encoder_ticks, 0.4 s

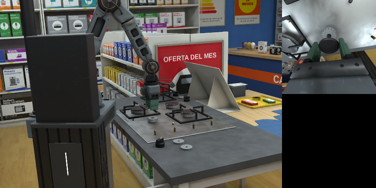R joints 70 17 138 0 25 -5, 164 -282 87, 0 0 -100, -91 -42 0, 54. Torso joints 574. Base. Camera -1248 -454 470, 96 15 -22, 14 -99 -5
2842,2245,3618,2052,2331,1989,54,574,0,0,2048

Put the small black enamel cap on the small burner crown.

2843,2277,3615,2056,2303,1984,43,574,0,0,2048
